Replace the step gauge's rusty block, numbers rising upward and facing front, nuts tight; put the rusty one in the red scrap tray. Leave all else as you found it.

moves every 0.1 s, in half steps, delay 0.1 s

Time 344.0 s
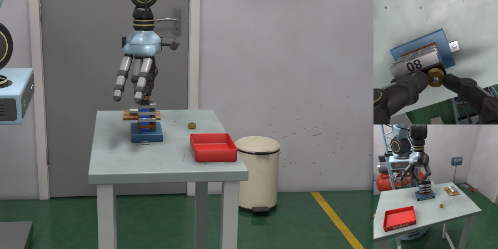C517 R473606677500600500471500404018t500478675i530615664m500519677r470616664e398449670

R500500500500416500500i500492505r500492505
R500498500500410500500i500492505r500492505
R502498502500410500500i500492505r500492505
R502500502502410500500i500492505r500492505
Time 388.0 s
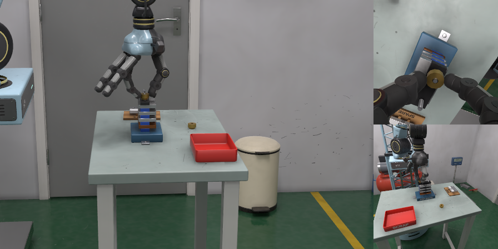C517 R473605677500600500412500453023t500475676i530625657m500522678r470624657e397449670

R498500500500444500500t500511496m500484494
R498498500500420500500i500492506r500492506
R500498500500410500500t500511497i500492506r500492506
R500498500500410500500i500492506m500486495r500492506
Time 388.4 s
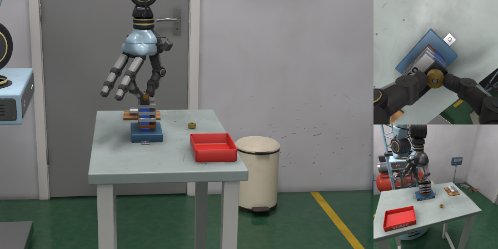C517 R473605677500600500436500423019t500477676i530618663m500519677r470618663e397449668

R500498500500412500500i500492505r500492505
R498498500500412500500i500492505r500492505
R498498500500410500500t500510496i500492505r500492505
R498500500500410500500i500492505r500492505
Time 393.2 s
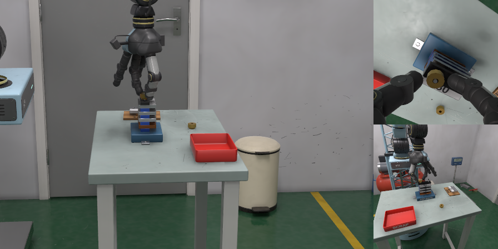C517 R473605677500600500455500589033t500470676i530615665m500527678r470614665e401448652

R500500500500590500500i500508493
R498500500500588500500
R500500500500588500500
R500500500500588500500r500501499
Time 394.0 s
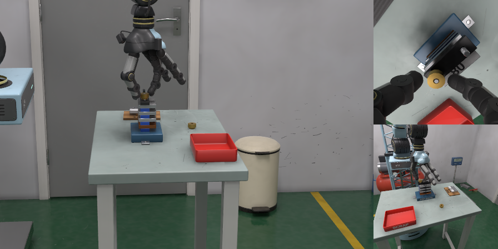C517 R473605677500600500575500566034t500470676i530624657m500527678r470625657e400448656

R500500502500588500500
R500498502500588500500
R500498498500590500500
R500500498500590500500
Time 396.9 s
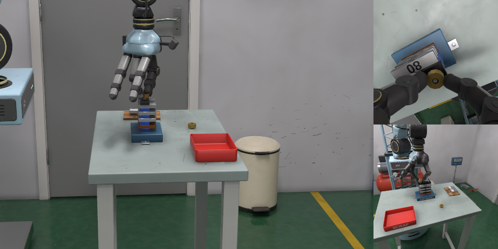C517 R473605677500600500459500409019t500477675i530618662m500520677r470619662e398449666

R500498500498426500500i500492505r500492506
R500498500498412500500i500492505r500492505
R498498500500412500500i500492505r500492505
R498500500500412500500i500492505m500485495r500496503
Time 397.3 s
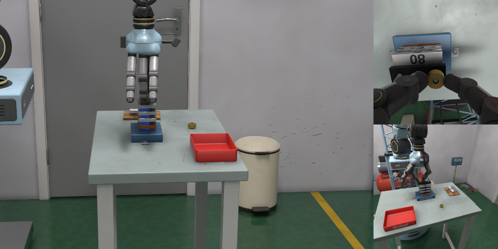C517 R473605677500600500507500400019t500478675i530608669m500520677r470610669e398449664

R500500500500412500500i500492505r500495503
R500498500500414500500i500492504
R500498500500414500500r500501499
R500500500500414500500
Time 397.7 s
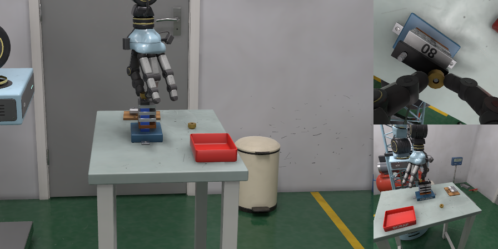C517 R473605677500600500565500424019t500478675i530599675m500520677r470601675e398448661

R500500500500412502500i500497501
R498498500500412502500
R498498500500414500500
R498500500500414500500
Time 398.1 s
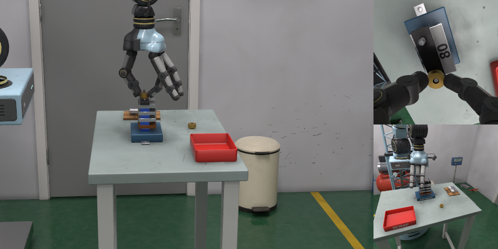C517 R473605677500600500598500478019t500478675i530595676m500520677r470602674e399448659

R500500500500412500500
R500500500500412500500
R498498500500414500500
R498498500500414500500
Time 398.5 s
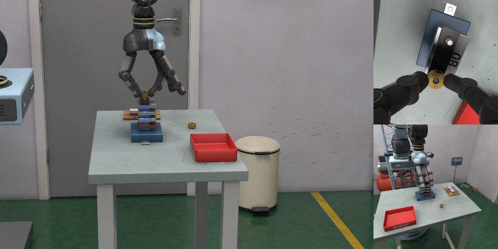C517 R473605677500600500591500541019t500478675i530594676m500520677r470602674e400448657

R498500500500412500500
R498500500500412502500
R500500500500414502500
R500500500500414500500
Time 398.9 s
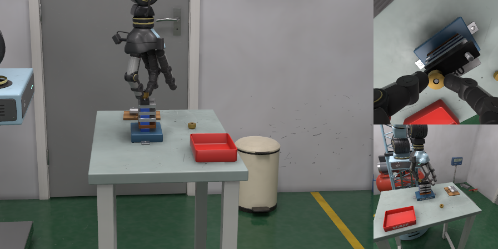C517 R473605677500600500548500587019t500478675i530594676m500520677r470602674e400448655

R498500500500414500500
R498498500500412500500
R500498500500412500500
R498498500500414500500
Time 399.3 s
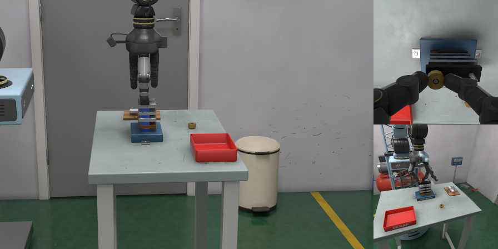C517 R473605677500600500487500599019t500478675i530594676m500520677r470602674e401448653

R498500500500414500500
R500500500500412500500
R500500500500412500500
R498500500500414500500
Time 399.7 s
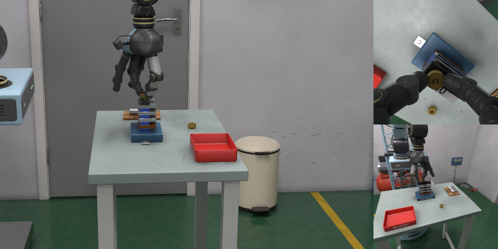C517 R473605677500600500430500572019t500478676i530594676m500520677r470602674e402448651

R498500500500414500500
R500500500500412500500e500500498
R500500500500412500500
R498498500500432500500
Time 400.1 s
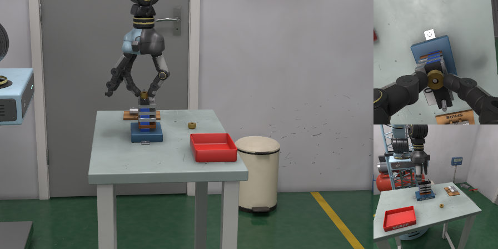C517 R473605677500600500401500516019t500478676i530594676m500520677r470602674e402448650

R498494498500466500500
R498486500
R498476502
R500474500
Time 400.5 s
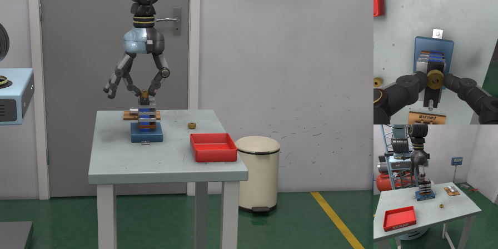C517 R473604677500600500401500484019t500477676i530594676m500520677r470602674e401448649

R500480500
R502488500
hold
R500496498
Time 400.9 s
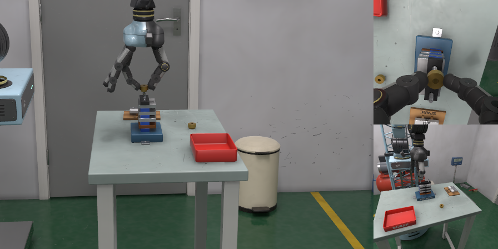C517 R473599677500600500401500485019t500478676i530594676m500520677r470602674e398447649

hold
hold
R509494504500526500500
R521490509500550500500
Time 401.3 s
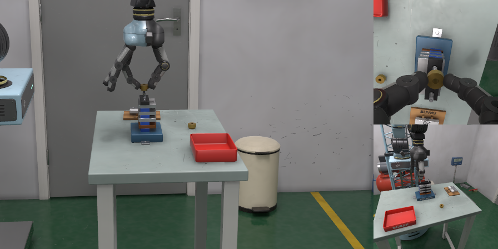C517 R473599677500600500401500485019t500478676i530594676m500520677r470602674e397447649

R532502513500566500500
R537520516500572500500
R543530518500576500500
R543530518500576500500
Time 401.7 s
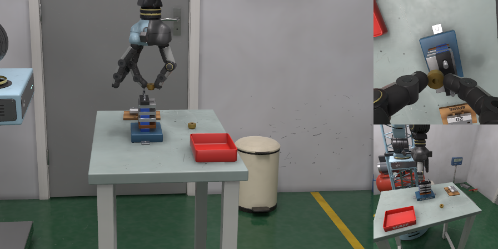C517 R479600679500600500404500528019t500478676i530594676m500520677r470602674e403449650

R541530517500576498500
R541530517500576498500
R541530517500578500500
R541530517500578500500
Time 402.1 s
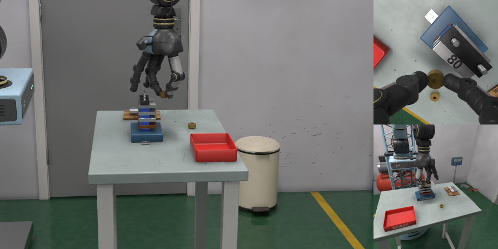C517 R488606683500600500434500575019t500478676i530594676m500520677r470602674e414453655

R542530515500576500500
R542530515500576498500
R541530517500576498500
R539530517500576498500e534526549
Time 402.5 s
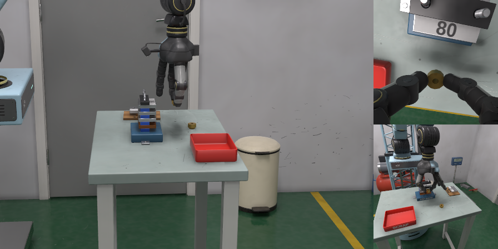C517 R497613687499600500485500599019t500478676i530594676m500520677r470602674e424458661

R539532517500576500500
R535536516500576500500
R530542511500576498500
R525546509500576498500
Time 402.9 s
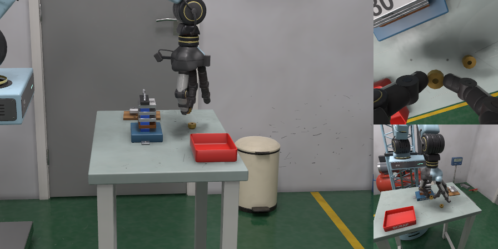C517 R505620690499600500540500592019t500478676i530594676m500520677r470603674e432464671

R517550508500576498500
R511550505500572500500
R504544501500548500500
R500536500
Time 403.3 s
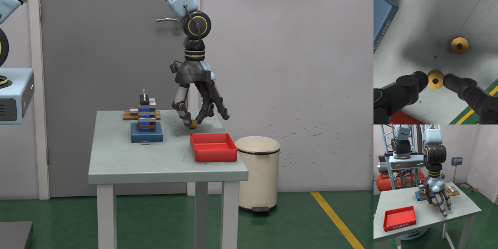C517 R509630692499600500582500557019t500478676i530594676m500520677r470603674e438471680

R498520500500504498500
R498508500
hold
R500500500500498500500
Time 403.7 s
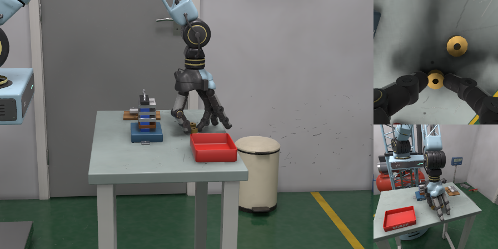C517 R509635692500600500587500549019t500478676i530594676m500520677r470603674e441473682

hold
R500502500
R500504500
R500500500
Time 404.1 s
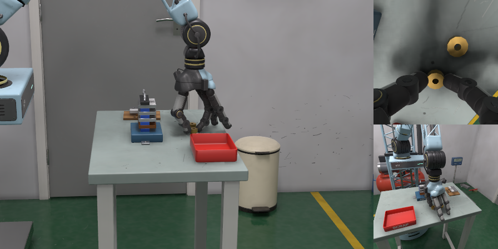C517 R509635692500600500587500550019t500478676i530594676m500520677r470603674e441473682

hold
hold
hold
hold
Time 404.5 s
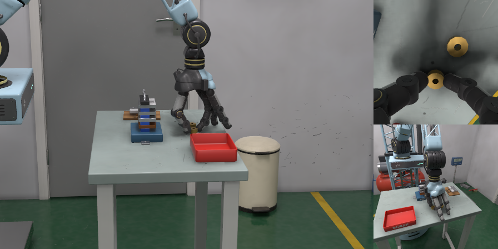C517 R509635692500600500587500550019t500478676i530594676m500520677r470603674e441473682

hold
Rt500509497m500486495
Rt500504499m500493498r500503499
Rt500499500m500499500r500501500
Rm500501500
Rt500499500
Rm500501500
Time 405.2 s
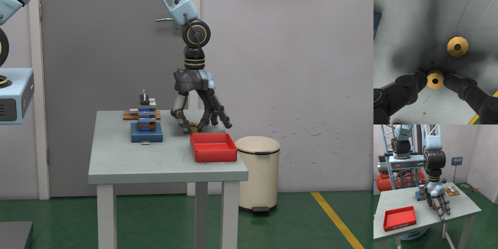C517 R509635692500600500587500550021t500476676i530594676m500521678r470604673e441473682

Rt500498500i500504498m500502500r500503498
Rt500494500i500509496m500506500r500507495
Rt500491500i500517491m500509500r500512492
Rt500493500i500517490r500517488
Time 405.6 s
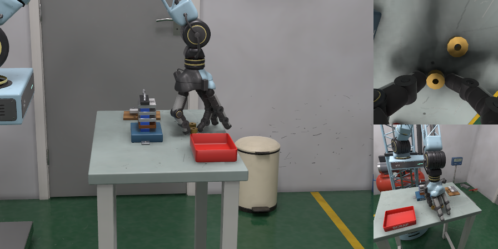C517 R509635692500600500587500550026t500474676i530597675m500523678r470602674e441473682

Ri500516489
Ri500515489r500509493
Rr500505496
Ri500507494r500505496
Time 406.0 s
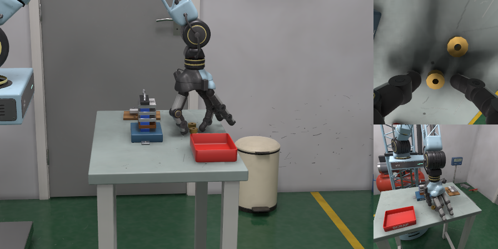C517 R509635692500600500587500550040t500468676i530617663m500531678r470617664e441473682

Rr500509492
R500484500r500505496
R500462500500502500500r500504496
R492436498500508500500i500501499r500503497
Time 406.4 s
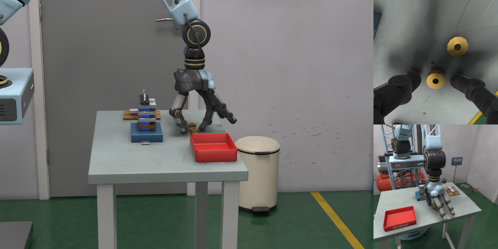C517 R509634692500600500587500550040t500467676i530623658m500531678r470622659e440473682

R480416496500516500500r500502498
R457408491500524500500
R430410483500528500500
R411418478500530502500
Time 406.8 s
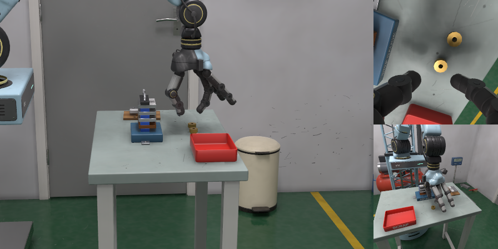C517 R505618691500600500592499540040t500467676i530624657m500531678r470625657e428463679

R404424479500530502500
R408430480500528502500
R414436481500524502500
R428448482498520502500
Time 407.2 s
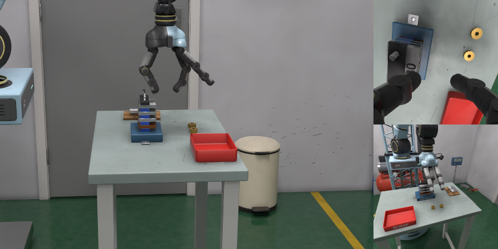C517 R486602687501600501598499520040t500467676i530624657m500531678r470625657e405451670

R449464489498514502500
R471480494499510504500
R488492497
hold
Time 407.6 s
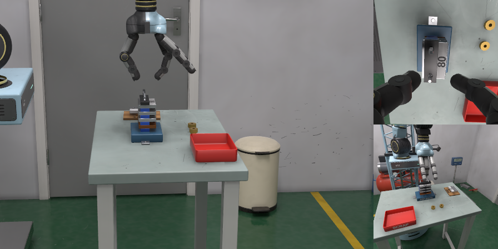C517 R475594684501600500600499508040t500467676i530624657m500531678r470625657e391447661

R500500500
hold
Rt500498501i500499501m500502501r500499501
Rt500485505i500492507m500515504r500492507
Rt500463506i500480515m500533505r500480515
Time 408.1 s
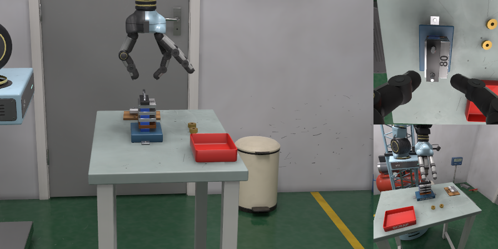C517 R474593684500600500600500508041t500467676i530624657m500531678r470625657e392447661

Rt500449501i500471518m500551500r500471518
Rt500453496i500473515r500473515
Rm500528495
Rt500483495i500492504m500514497
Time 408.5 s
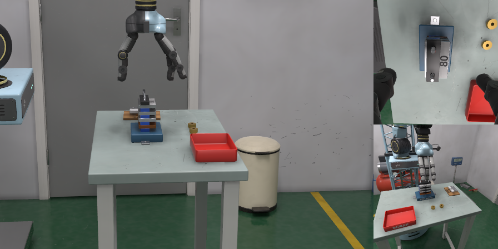C517 R474593684500600500600500508129t500424681i530598674m500576682r470598675e392447661

hold
hold
R500514500t500502499i500496500m500496499r500496500
R500530500t500506499i500492500m500492499r500492500
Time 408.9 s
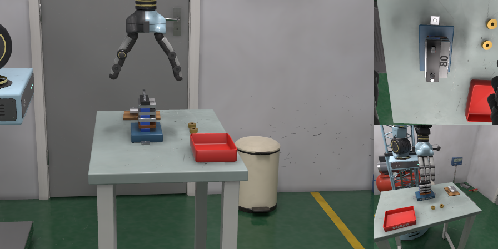C517 R474593684500600500600500508152t500408676i530591678m500591678r470591678e392447661

R500538500t500509499i500490500m500490499r500490500
R500536500t500510499i500490500m500490500r500490500
R500534500t500510500i500490500m500490500r500490500
R502536502t500509500i500489500m500489500r500489500
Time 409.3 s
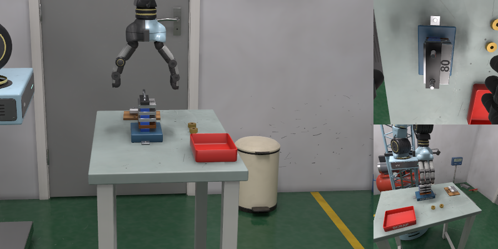C517 R474600684499600500600501508140t500417676i530580678m500579678r470580678e396448664

R502536502t500507500i500489500m500489500r500489500
R500536500t500506500i500489500m500489500r500489500
R498536500t500507500i500489500m500489500r500489500
R500536500t500507500i500489500m500488500r500488500
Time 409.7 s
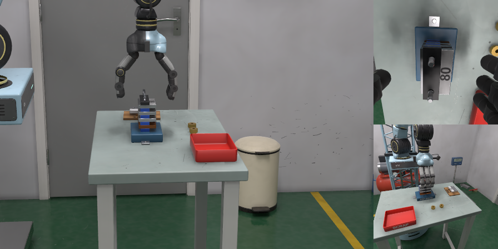C517 R474608684500600500600500508118t500426676i530567678m500567678r470568678e402450668

R500536500t500508500i500489500m500488500r500488500
R500536500t500509500i500489500m500488500r500488500e523514524
R500536500t500510500i500488500m500488500r500488500e523514524
R500536502t500510500i500489500m500495500r500490500e526514520
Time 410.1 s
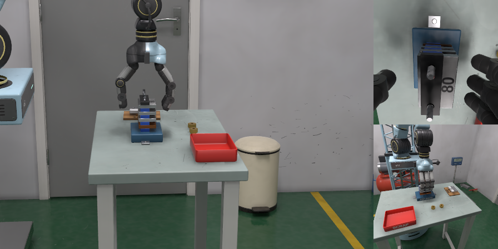C517 R474616684499600500600501508096t500433676i530554678m500553678r470554678e407453673

R500534500t500510500i500495500m500495500r500495500e528512514
R500530500t500511500i500496500m500497500r500496500
R500516500t500510500r500498500
R500506500t500510500m500498500
